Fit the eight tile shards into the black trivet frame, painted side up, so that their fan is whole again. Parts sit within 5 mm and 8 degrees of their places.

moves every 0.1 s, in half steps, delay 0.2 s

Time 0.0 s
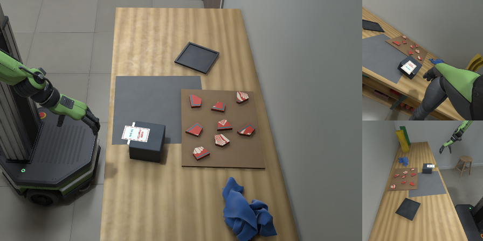C550 R432757452500600500600500496096t515488623i521606624m504606625r487607622e363651446

hold
Rm500498500
Ri498500500m500481499r500489501
Ri496500500m500456485r500458494
Ri495500500m502446462r502437467
Rm502461457r503451448
Ri498500500m502484470r502480459
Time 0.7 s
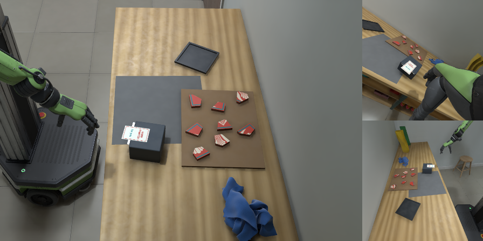C550 R432757452500600500600500496091t515488623i519605624m504582622r487589622e363651446

Rr501497480
Rm500499494r500499493
Rm500500496r500500495
Rm500500497 B500500495
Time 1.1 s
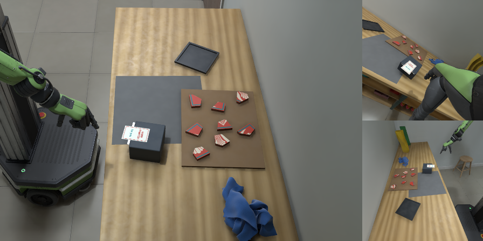C550 R432757452500600500600500496072t515488623i515605624m506544578r490540570e363651446

B500500483
B500500466
R496500499 B500500450
B500500438
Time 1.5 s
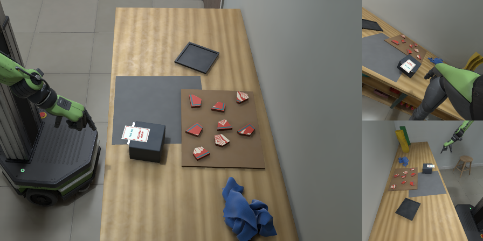C550 R428757449500600500600500493072t515488623i515606624m506544574r490540566e360651446

R496500499 B500500430
R498500499 B500500427
B500500429
B500500435
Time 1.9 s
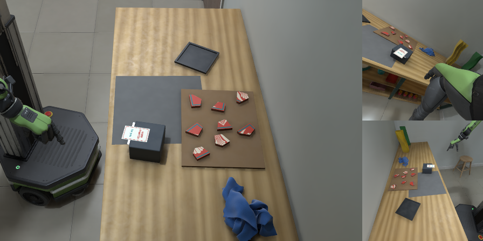C550 R404757436500600500597500475072t515488623i515606624m506544574r490540566e339651445

B500500445
B500500459
B500500475
R504498501 B502500491
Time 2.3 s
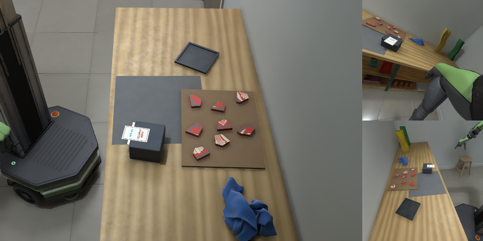C550 R379757428500600500591500459072t515488623i515606624m506544574r490540566e315652449

R506498502 B512500499
B527500502
B542500501
B553500501
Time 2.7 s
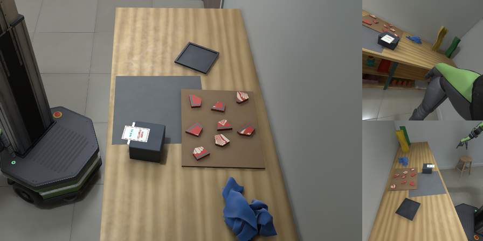C550 R377757426501600500590499456072t515488623i515606624m506544574r490540566e311652449

B559500501
B560500500
B554500500
B543500500
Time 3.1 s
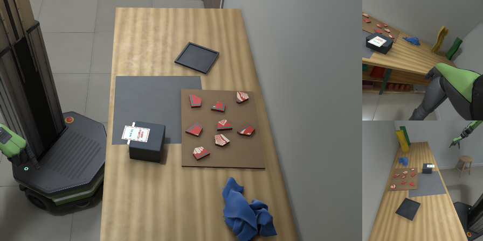C550 R398757416500600500590500456072t515488623i515606624m506544574r490540566e329651441

B529500500
B513500501
B503500505
B499500515
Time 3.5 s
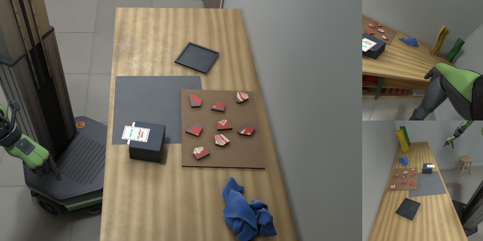C550 R413757409500600500590501456072t515488623i515606624m506544574r490540566e346651432

B499500527
R506500500 B499500538
B500500548
R506500502 B500500557
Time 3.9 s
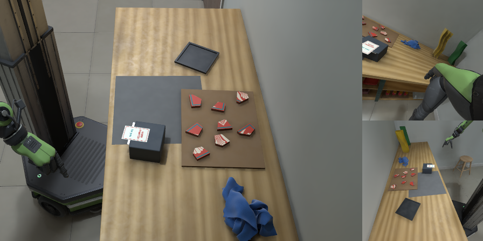C550 R419757411500600500592500461072t515488623i515606624m506544574r490540566e351651431

B500500565
B500500571
R499498502 B500500577
B500500581
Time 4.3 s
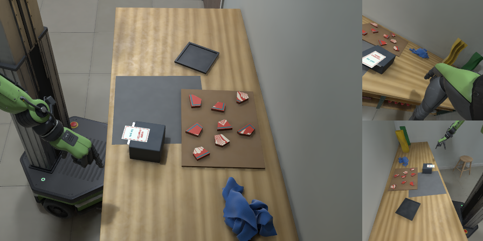C550 R443757420500600500597500477072t515488623i515606624m506544574r490540566e371651428

B500500583
B500500584
R499498502 B500500584
B500500582
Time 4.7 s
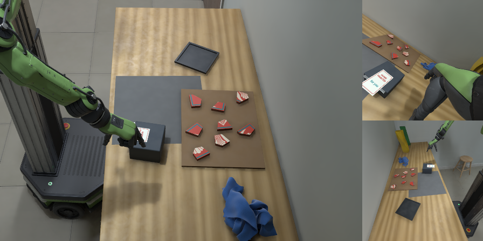C550 R473757437500600500600500500072t515488623i515606624m506544574r490540566e401651428

B500500578
R500500500 B500500572
B500500565
B500500557
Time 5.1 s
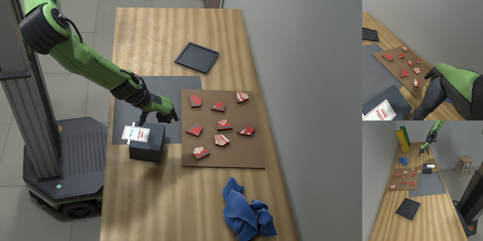C550 R498757462500600500597500523072t515488623i515606624m506544574r490540566e430651436

R498500499 B500500549
B500500539
B500500528
R499500497 B500500517
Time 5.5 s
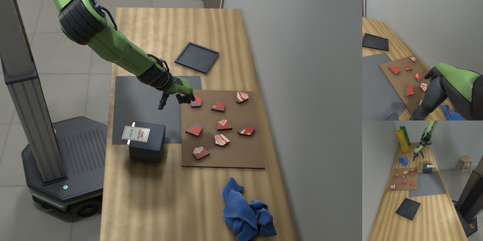C550 R512757481500600500592500538072t515488623i515606624m506544574r490540566e450651446

hold
R499500497
hold
hold
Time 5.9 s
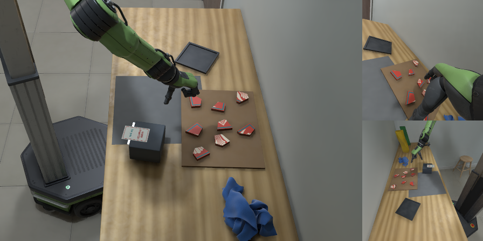C550 R515757487500600500591500542072t515488623i515606624m506544574r490540566e456651450

hold
R501502496501506498500t500502500i500499500
R500504492501512496500t500510502i500491502
R500506485502520494500t500513501i500488501
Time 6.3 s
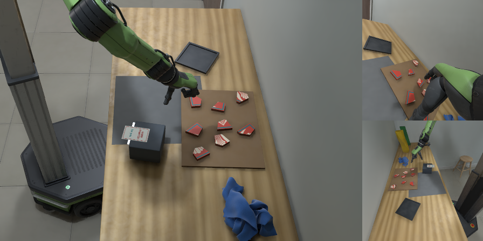C550 R515757486500600500591500542072t515488623i515605624m506544574r490540566e456651450

R502508482502524492500t500514501i500485501
R503512478503530490500t500511500i500488500
R505514476504534489500t500511500i500488500
R507516477504536489500t500503500i500497500
